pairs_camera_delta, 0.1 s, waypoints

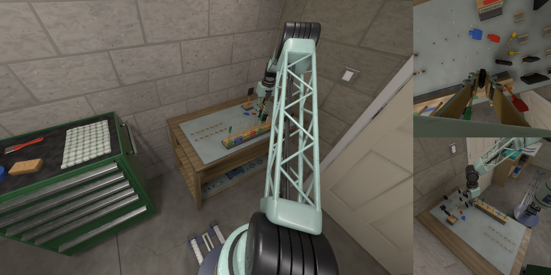R 425 -201 1248, 0 70 71, 100 -5 5, 16. Base. Camera 860, 0 -72 -70

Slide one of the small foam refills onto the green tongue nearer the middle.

position x=-5 y=-46 z=-84 rotation rx=-0.7 ry=+18.3 rz=+18.5 grip=-16 | base forward=+0 left=+0 turn_left=+0.0
